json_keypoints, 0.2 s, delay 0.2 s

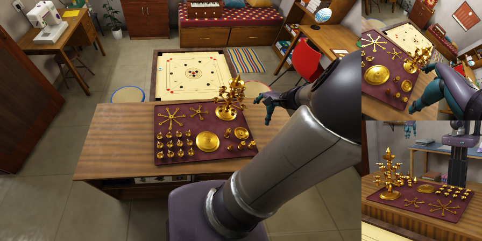R 412 -248 1172, 0 0 -100, 100 0 0, 96, tips 15 -12 123, 23 106 124, 6 106 125, -10 40 67, -21 38 60. Base. Head -6 54. Camera 13 146 1717, 58 -6 -81, -10 -100 0
{"arm": {"points": [412.9, -247.8, 1291.5, 354.5, -247.5, 1171.7, 470.5, -248.0, 1171.3], "thumb": [15.1, -12.3, 123.0], "index": [23.2, 105.5, 124.3], "middle": [5.9, 106.3, 125.3], "ring": [-9.8, 39.7, 67.3], "little": [-20.8, 38.5, 60.3]}, "base": [0.0, 0.0, 0.000], "head": [-0.099, 0.951]}

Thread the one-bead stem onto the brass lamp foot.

{"arm": {"points": [423.7, -261.6, 1220.6, 359.0, -257.0, 1104.2, 474.1, -270.3, 1097.5], "thumb": [14.9, -12.0, 123.1], "index": [22.6, 105.6, 124.2], "middle": [5.4, 106.3, 125.3], "ring": [-9.8, 39.8, 65.7], "little": [-20.5, 38.5, 59.8]}, "base": [-0.2, 0.0, 0.000], "head": [-0.099, 0.950]}
